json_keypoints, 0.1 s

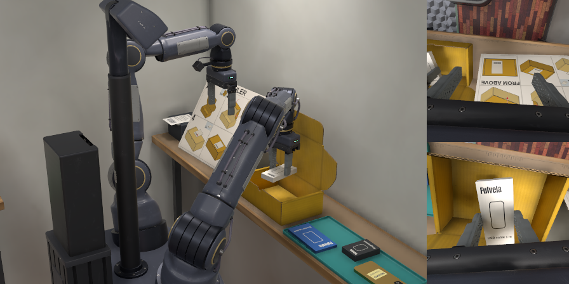R 510 94 122, -1 0 -100, -22 98 0, 48. L 426 304 277, 0 0 -100, 0 100 0, 110. Base. Camera -553 -1352 939, 46 80 -38, 87 -50 -1
{"right": {"points": [510.9, 94.2, 241.6, 517.8, 61.0, 121.6, 502.7, 127.2, 121.6]}, "left": {"points": [426.3, 303.9, 396.6, 426.1, 368.9, 276.6, 426.1, 238.9, 276.6]}, "base": [0.0, 0.0, 0.000]}

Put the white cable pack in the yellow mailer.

{"right": {"points": [512.2, 123.9, 240.8, 514.0, 95.2, 120.6, 510.1, 154.1, 121.0]}, "base": [0.0, -0.3, 0.000]}
